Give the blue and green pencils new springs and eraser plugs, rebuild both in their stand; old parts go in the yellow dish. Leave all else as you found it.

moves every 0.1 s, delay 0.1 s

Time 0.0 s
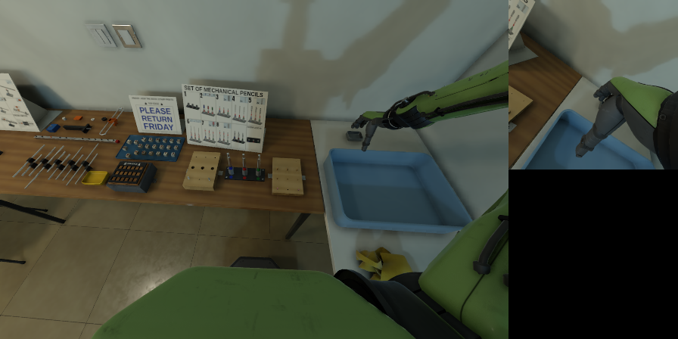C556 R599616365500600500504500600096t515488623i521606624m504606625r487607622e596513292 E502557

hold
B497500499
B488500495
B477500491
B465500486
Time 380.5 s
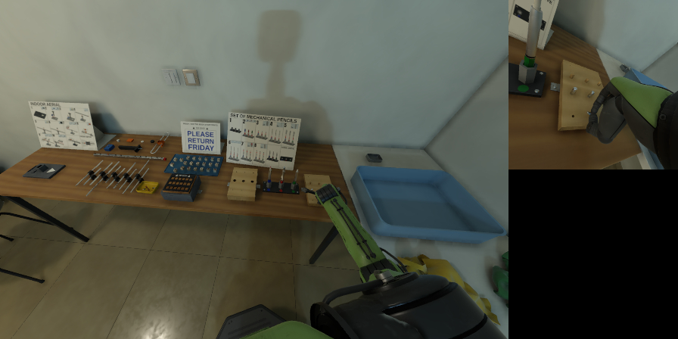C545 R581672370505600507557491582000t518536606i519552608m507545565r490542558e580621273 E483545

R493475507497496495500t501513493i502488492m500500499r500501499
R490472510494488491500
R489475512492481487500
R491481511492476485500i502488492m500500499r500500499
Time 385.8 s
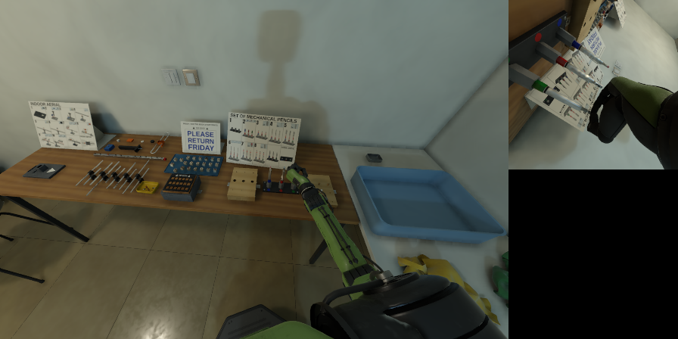C545 R552640396537501593408493537000t517539606i519552609m507545563r490543556e570627271 E483545

R500502500
R500503500
R500504499
hold
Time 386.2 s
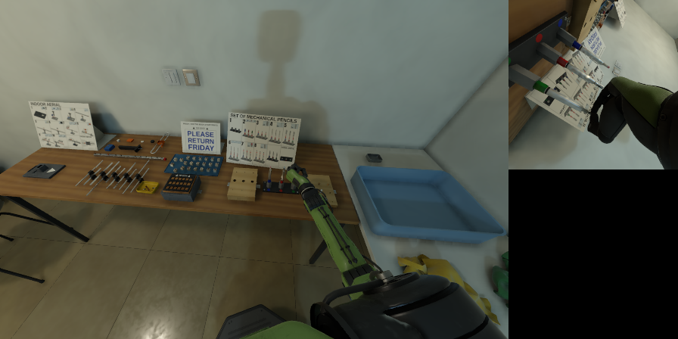C545 R552640396537501593408493537000t516539606i519552609m507545563r490543556e570627272 E483545

R501504500
R501505500
Rt505522483i505478480
R501505500
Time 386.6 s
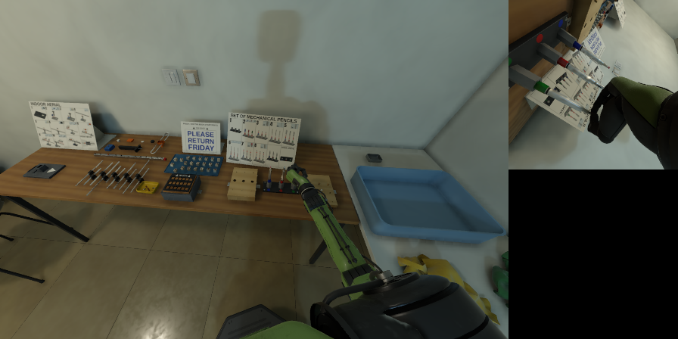C545 R552641396537501593408493537000t516539606i519552609m507545563r490543556e569627272 E483545

R501505500
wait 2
R501505500502499502500
R501505499504497504500
R502506499505497506500
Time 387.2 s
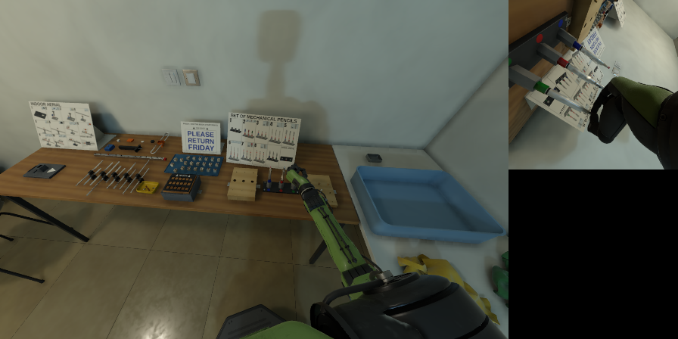C545 R552641396537500593407492537000t516539606i519552609m507545563r490543556e569627272 E483545

R502506499505497506500
R501506500504497506500
R501506500504498505500
R501506500502498503500
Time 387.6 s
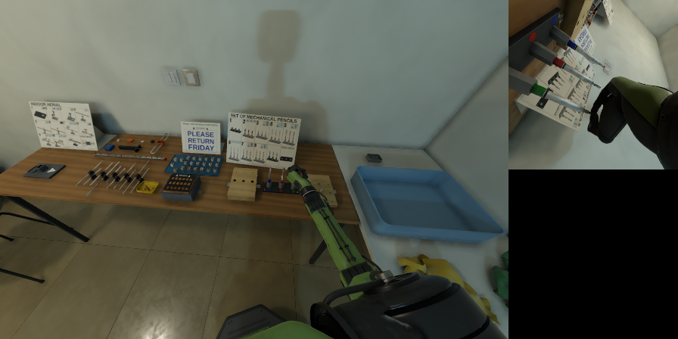C545 R552641396533495594407481531000t516539606i519552609m507545563r490543556e569627273 E483545

hold
hold
hold
hold
R501507500500500501500
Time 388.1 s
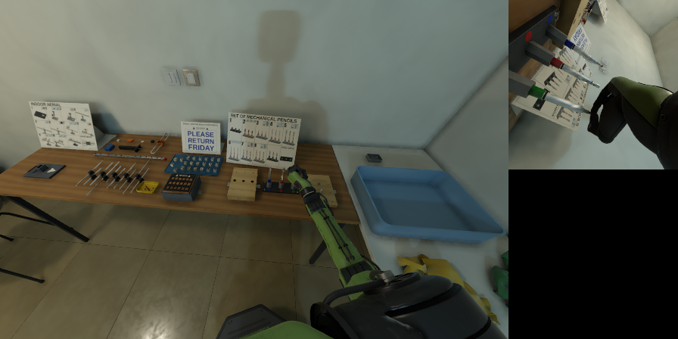C545 R552641396531494595407478529000t516539606i519552609m507545563r490543556e568627274 E483545

R501508500500500502500
R501510500500499502500
R502511500500499502500
R502511500500499503500
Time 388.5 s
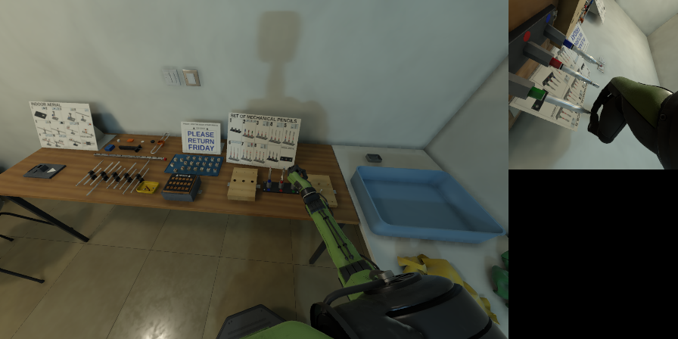C545 R552641396530493595407475528000t516539606i519552609m507545563r490543556e568627275 E483545

R501511500
R501511500499500501500
Rt507522485i506478480
hold
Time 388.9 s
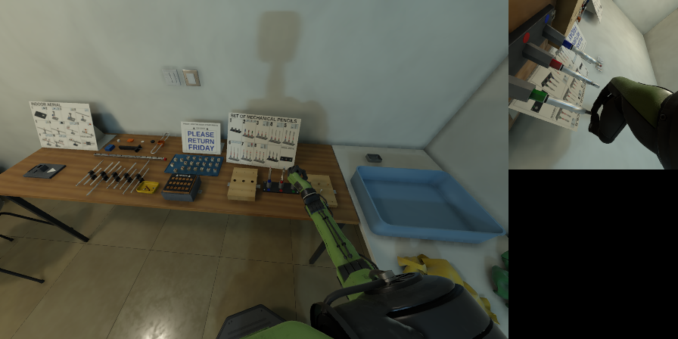C545 R552642396530493595408472527000t515539606i519552609m507545563r490543556e567627275 E483545

hold
hold
hold
hold
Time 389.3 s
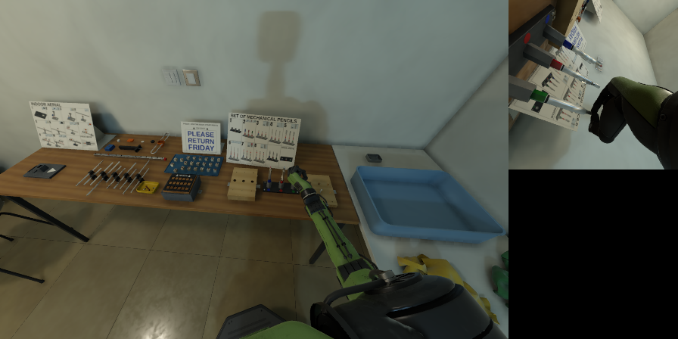C545 R552642396530493595408472527000t515539606i519552609m507545563r490543556e567627275 E483545

hold
hold
hold
hold
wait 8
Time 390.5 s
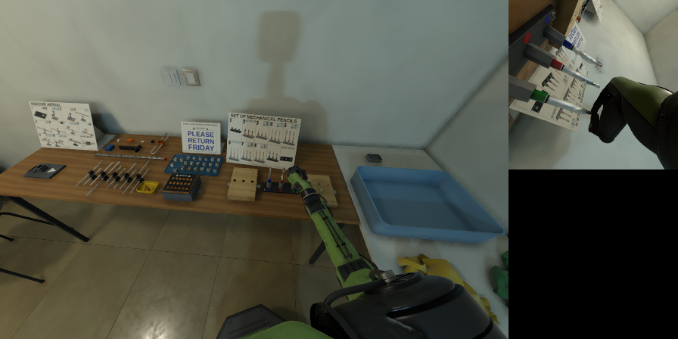C545 R552642396530493595408472527000t515539606i519552609m507545563r490543556e567627275 E483545

hold
hold
hold
hold
hold
Rt509522485i506478479
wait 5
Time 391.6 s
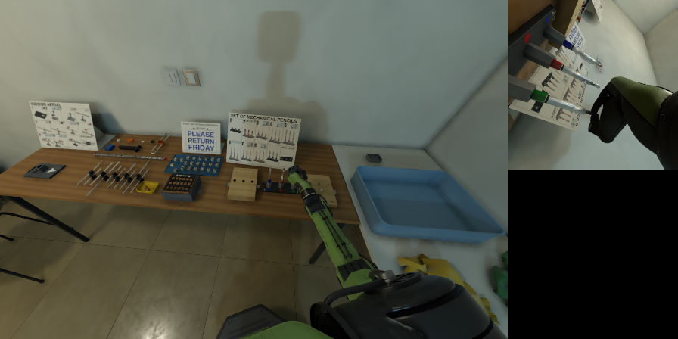C545 R552642396530493595408472527000t515539606i519552609m507545563r490543556e567627275 E483545

hold
hold
hold
hold
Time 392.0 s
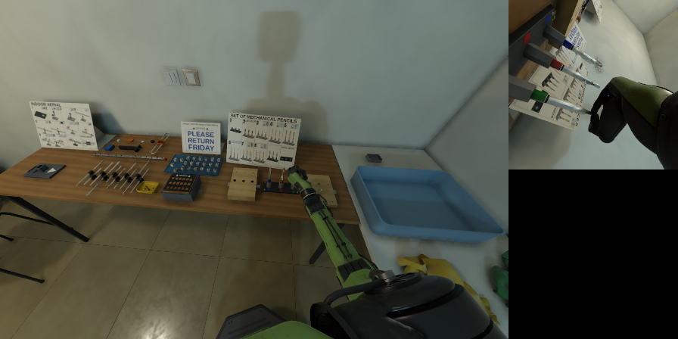C545 R552642396530493595408472527000t515539606i519552609m507545563r490543556e567627275 E483545

hold
hold
hold
hold
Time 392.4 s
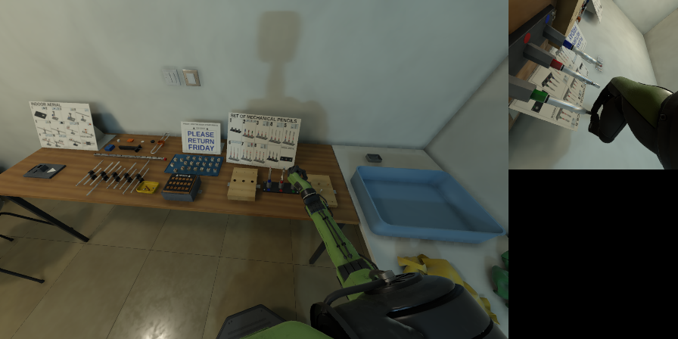C545 R552642396530493595408472527000t515539606i519552609m507545563r490543556e567627275 E483545

hold
hold
hold
hold
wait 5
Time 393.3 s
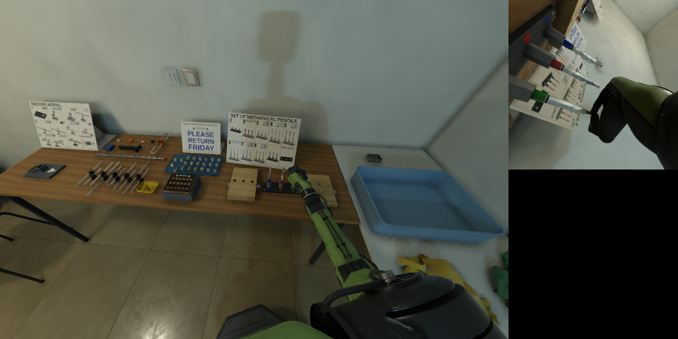C545 R552642396530493595408472527000t515539606i519552609m507545563r490543556e567627275 E483545

hold
hold
Rt510522486
hold
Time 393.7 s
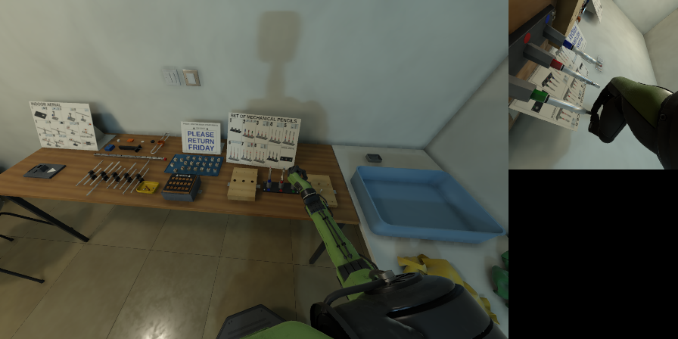C545 R552642396530493595408472527000t515539606i519552609m507545563r490543556e567627275 E483545

hold
hold
hold
R501506500499500500500t510520488i506479481
R501504500t510518489i505481482
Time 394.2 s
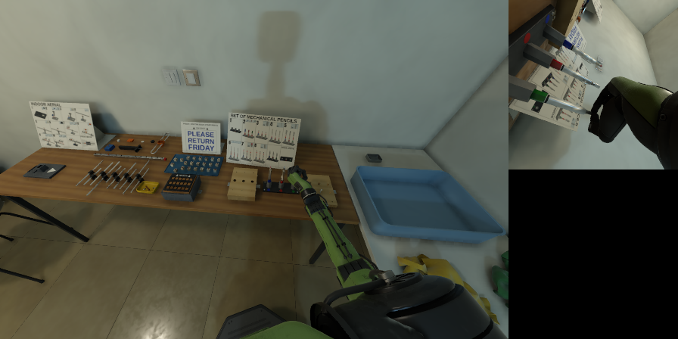C545 R552642396530493595408472527000t515539606i519552609m507545563r490543556e567627275 E483545

R501502500t510517490i505482483
R500501500t509516490i505482484
R500501500t508516491i505483485
R500500500i504484486
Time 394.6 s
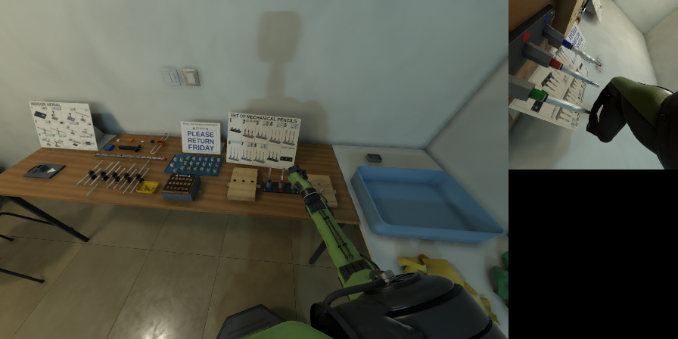C545 R552641396530493595408472527000t518538607i519552609m507545563r490543556e568626274 E483545

R500500500t505515492
R500499500t505515492i504484487
hold
R499500500i504485487
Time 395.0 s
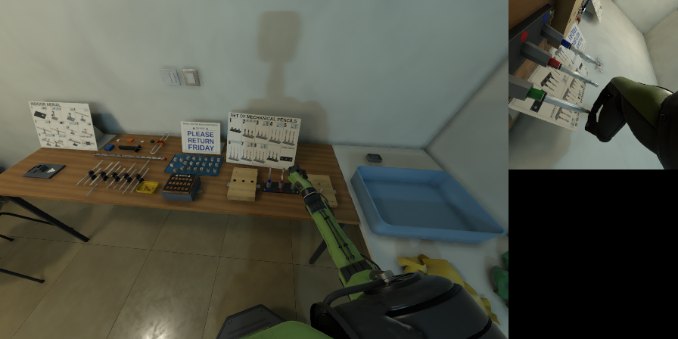C545 R552641396529493595408473527000t521538607i519551608m507545563r490543556e568626274 E483545

R499501501500500501500t502513493
hold
R499501500500500500500
hold
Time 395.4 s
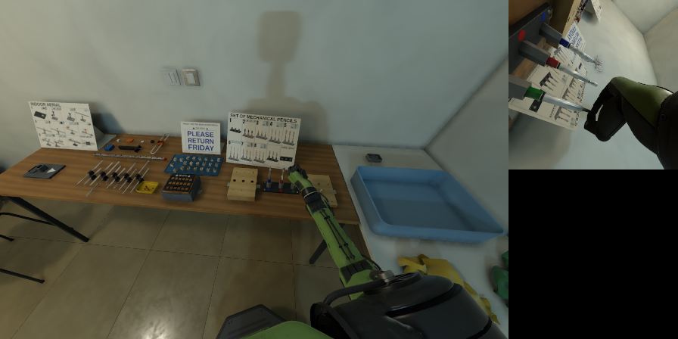C545 R552640396529493595408472526000t522539606i519551608m507545563r490543556e568626274 E483545

hold
hold
R499500500
Rt497515490i503487491
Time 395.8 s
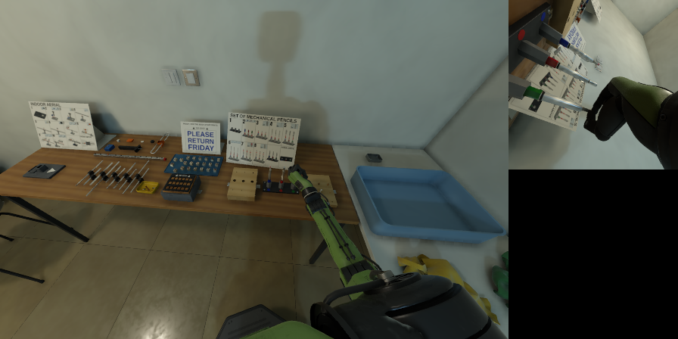C545 R552640396529493595408473526000t523540607i520549607m507545563r490543556e569626274 E483545

hold
hold
R499502501i503488491
R498502501t497506495i501497495m500500502r500499503
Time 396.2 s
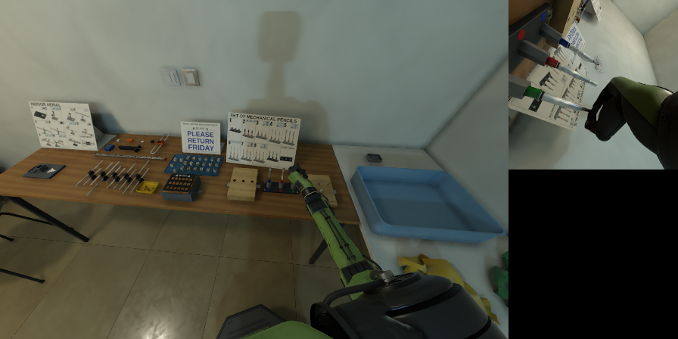C545 R552640395529493595407473526000t522540606i520549607m507545563r490543556e569626274 E483545

Rt496495499i499509499m500499507r500499505
Rt496489500i498516501m499499510r500497508
Rt497489501r500498507
Ri499510502m500500505r500499505
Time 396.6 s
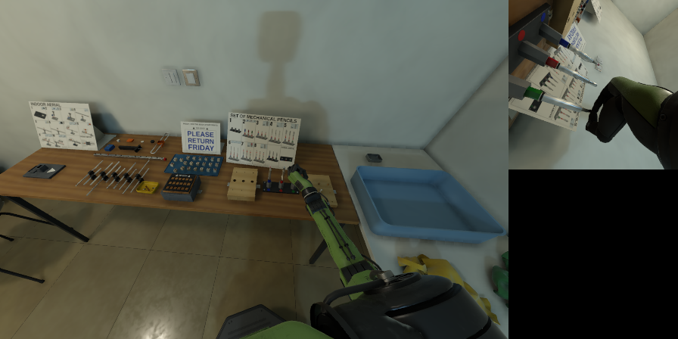C545 R552640395529494595408473526000t519537605i519556606m507543569r490541561e569626274 E483545

Ri500503500m500500502
hold
Rt500501500
Ri500499500
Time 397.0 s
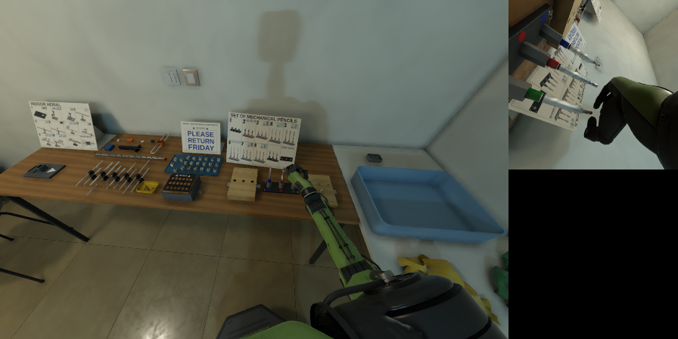C545 R552640395529493595408472526009t518530606i518565608m506543574r490540566e568626274 E483545

hold
hold
Ri500499500
R501500499
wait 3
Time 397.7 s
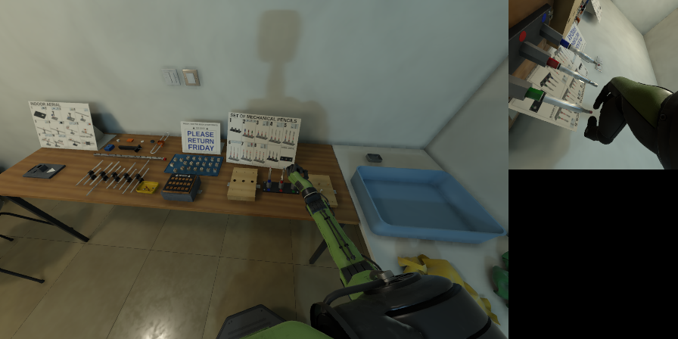C545 R552640395529493595408472526008t518530606i518564608m506543574r490540566e569626274 E483545

R500497500t500499500i500501500
R500494500500499500500
R500491500
R501490499500499500500
R510492496500498500500
